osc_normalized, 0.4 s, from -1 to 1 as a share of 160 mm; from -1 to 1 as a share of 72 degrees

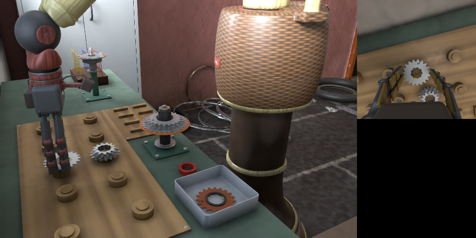R 709 430 50, 0 0 -100, 8 -100 0, 79. Camera 554 1088 421, -17 -90 -41, -98 18 0

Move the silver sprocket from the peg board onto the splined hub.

[-0.423, -0.136, 0.353, 0.001, -0.001, 0.081, -0.03]
